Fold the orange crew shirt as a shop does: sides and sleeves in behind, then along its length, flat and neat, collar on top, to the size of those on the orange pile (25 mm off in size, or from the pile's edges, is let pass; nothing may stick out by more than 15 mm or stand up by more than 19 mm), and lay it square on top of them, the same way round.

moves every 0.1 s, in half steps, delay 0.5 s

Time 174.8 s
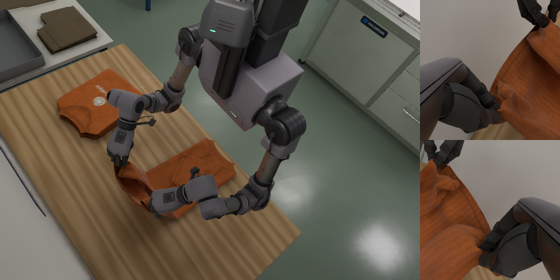C557 R463776395496599486477486404000t515537625i521552626m505553626r489549622l472548610e498784478 L498776355486599499598514511000t514458624i521448626m505448626r489453622l472451610e588783374

B440501503
B447500503
B456500502
B468500502
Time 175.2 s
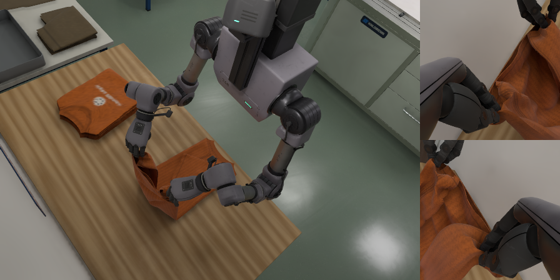C557 R479776407496599487478486403000t515537625i521552626m505553626r489549622l472548610e513784491 L515776368486599499598514512000t514458624i521448626m505448626r489453622l472451610e604783387

B480500501
B492500500
hold
hold
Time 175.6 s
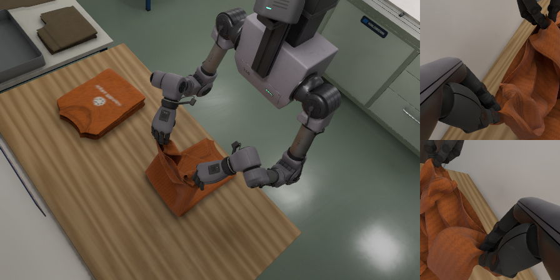C557 R502776425497599487479486403000t515537625i521552626m505553626r489549622l472548610e536784510 L538776386486599499598514513000t514458624i521448626m505448626r489453622l472451610e628783407

hold
hold
hold
hold
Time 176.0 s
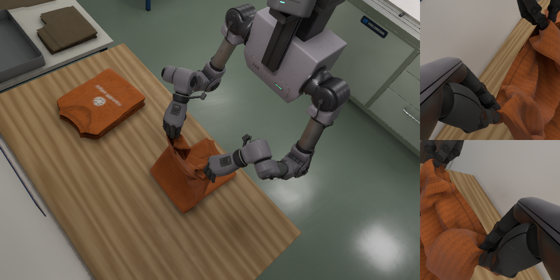C557 R508776430496599486479486403000t515537625i521552626m505553626r489549622l472548610e540784513 L543776391486599498598514513000t514458624i521448626m505448626r489453622l472451610e632783411

hold
hold
hold
hold
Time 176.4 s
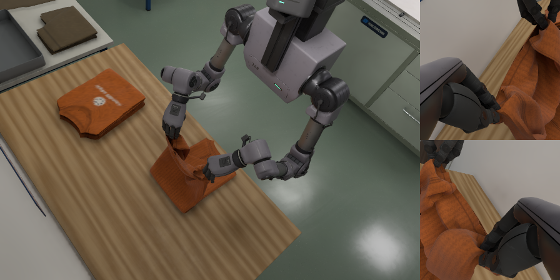C557 R507776430496599486479486403000t515537625i521552626m505553626r489549622l472548610e540784513 L543776391486599498598514513000t514458624i521448626m505448626r489453622l472451610e632783411

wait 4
R506504518490502502500 L504504514498502510500
R514510536482504504500 L512510528498504520500
R529518544486502504500 L526518538500504516500
R538522536492502502500 L536522534
R542526533 L540526532498500504500
R544534537498500500500 L544532537
R544538539496498500500 L546538539500500502500
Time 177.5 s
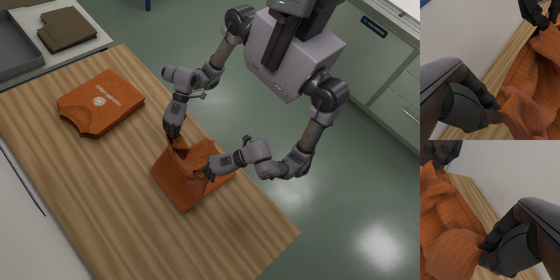C557 R508777433495598480478479405000t515537625i521552626m505553626r489549622l472548610e541784523 L544777393479598498597521511000t514458624i521448626m505448626r489453622l472451610e638783414

R542540535 L542540535500500504500
R538544534498500500500 L540544534
R538546534498500500500 L540546534500500502500
R534544532498500500500 L534544530500500502500
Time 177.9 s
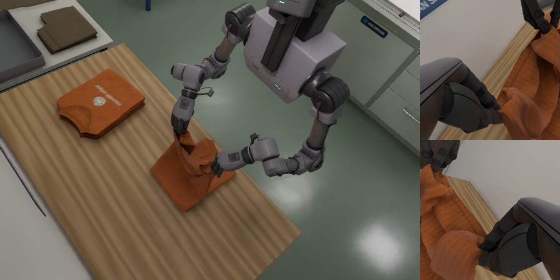C557 R517783441493597476477475406000t515537625i521552626m505553626r489549622l472548610e551783539 L552783401475597497596525511000t514458624i521448626m505448626r489453622l472451610e654782422

R530544526496500502500 L530544524500500504500
R524540522 L526540520
R522538520 L524538518
R516534516498502500500 L516534516500500502500
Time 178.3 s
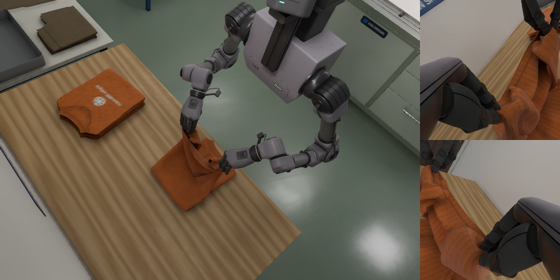C557 R526792449494596474478473406000t515537625i521552626m505553626r489549622l472548610e564778553 L561792409473596497596527510000t514458624i521448626m505448626r489453622l472451610e670777433

R512528510 L512528512
R508518506 L508518506
hold
hold
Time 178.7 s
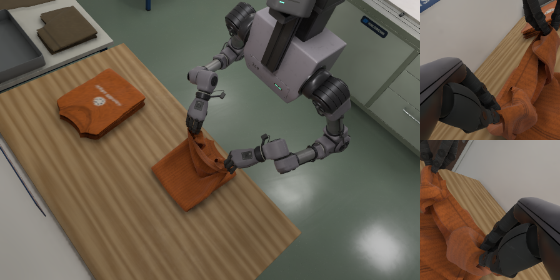C557 R532801454493596472478471407000t515537625i521552626m505553626r489549622l472548610e575772560 L567801414472596497595529510000t514458624i521448626m505449626r489453622l472451610e679772442

hold
hold
hold
hold
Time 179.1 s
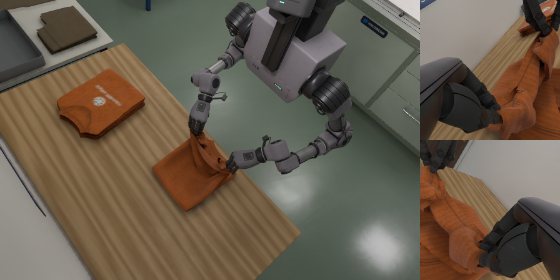C557 R534805455492596472478471407000t515537625i521552626m505553626r489549622l472548610e580771561 L569805415471596497595529510000t514458624i521448626m505449626r489453622l472451610e680770446

L498498500
hold
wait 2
R502504500496498502500 L502504500498500504500
R504508502492498502500 L504510502498500508500
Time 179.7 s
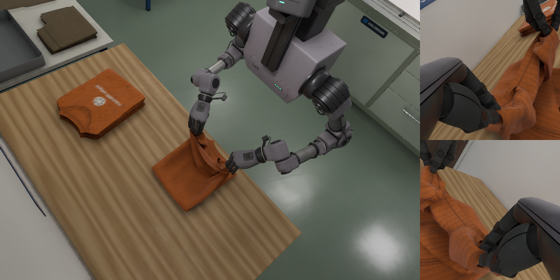C557 R534805455492596472477471407000t515537625i521552626m505553626r489549622l472548610e580771561 L569805415471596497595529510000t514458624i521448626m505449626r489453622l472451610e680771446

R506512504492500504500 L506512504498500510500
R504512504490502506500 L504512504496498510500
R504514504488500506500 L504514502496498512500
R504516506488500506500 L506516504496500514500
R504516506486500506500 L506516504496500514500
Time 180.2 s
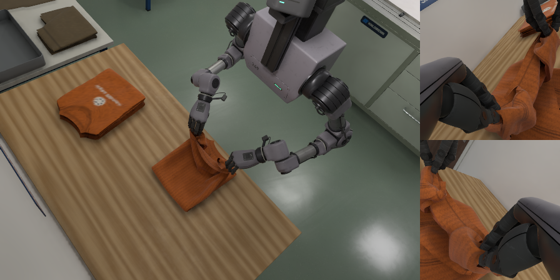C557 R534806455492595470479469408000t515537625i521552626m505553626r489549622l472548610e581770562 L569805415469595496594531510000t514458624i521448626m505449626r489453622l472451610e681770447

R504518506486500506500 L508518504494500514500
R504520506486502506500 L506520504494500514500
R504520506486502508500 L506520504494498516500
R506520506484500508500 L508520502494498516500
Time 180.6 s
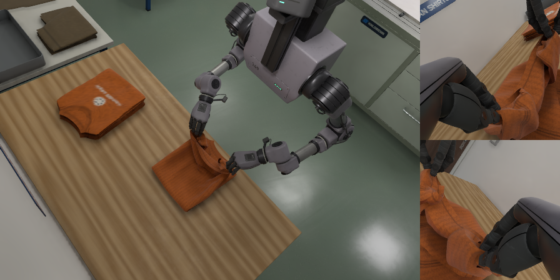C557 R535808456488592462480461410000t515537625i521552626m505553626r489549622l472548610e589767561 L569808416461592494591540510000t514458624i521448626m505449626r489453622l472451610e682767455

R506522506484500508500 L508522504494498516500
R506522504486502508500 L506522504492500516500
R504520506486502510500 L506520504492500516500
R504518506484500510500 L506520504494498516500
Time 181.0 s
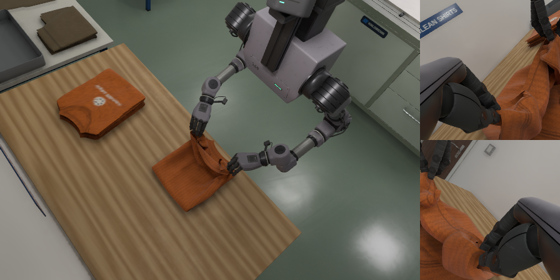C557 R535812457484587453481450415000t515537625i521552626m505553626r489549622l472548610e598765556 L571812417451587491587549508000t514458624i521448626m505449626r489453622l472451610e678766466

R504520506484500508500 L506520504494498516500
R504520504486502506500 L506518502494500514500
R504518504488502506500i498475487 L506518502494500514500
R504518504488500506500 L506518502494498514500
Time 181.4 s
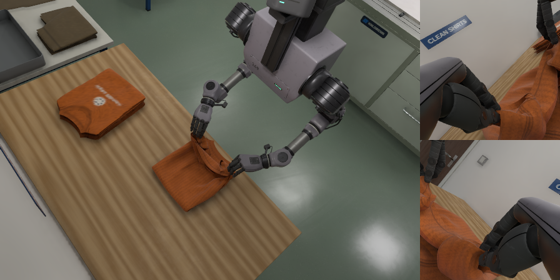C557 R536816457480581444483441421000t515537625i521552626m505553626r489549622l472548610e604765551 L572816417442580488580559507000t514458625i521448626m505449626r489453622l472451610e674765472

R504516504488500506500 L504516504496498512500
R504514504490500506500 L504516504496500510500
R504514502490500506500 L504514502496500510500
R502512504490502504500 L504512500498500510500
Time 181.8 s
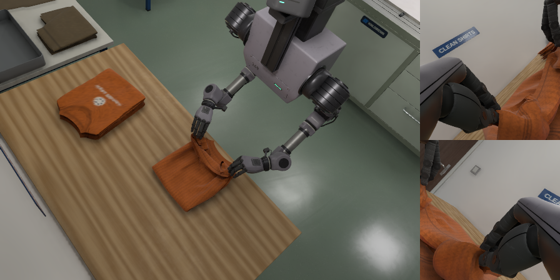C557 R537820459474571434487430430000t515538624i521553626m505553626r489549622l472548610e606765547 L573820418432571484572570504000t514458625i521448626m505449626r489453622l472451610e670766474

R500510504492502504500 L502510500498498508500
hold
R500502500 L500502502
hold
